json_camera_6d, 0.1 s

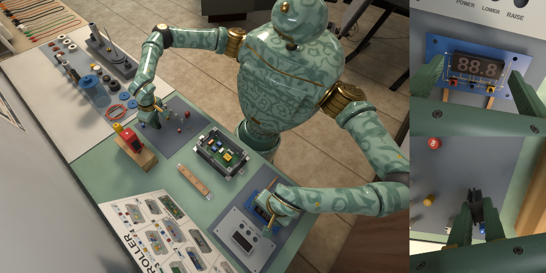R -214 -55 804, -1 51 86, -35 80 -48, 15. L 217 274 664, 0 51 86, -71 -60 36, 86. Base. Camera 1616, 0 -51 -86
{"right": {"position": [-0.214, -0.055, 0.804], "rotation": [0.936, 0.306, -0.171, -0.351, 0.804, -0.480], "gripper": 0.015}, "left": {"position": [0.217, 0.274, 0.664], "rotation": [-0.699, 0.614, -0.366, -0.715, -0.601, 0.358], "gripper": 0.086}, "base": [0.000, 0.000, 0.000]}

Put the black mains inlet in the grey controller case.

{"right": {"position": [-0.170, -0.048, 0.772], "rotation": [0.824, 0.492, -0.281, -0.567, 0.707, -0.423], "gripper": 0.000}, "left": {"position": [0.217, 0.274, 0.664], "rotation": [-0.699, 0.614, -0.366, -0.715, -0.601, 0.358], "gripper": 0.086}, "base": [0.000, 0.000, 0.000]}
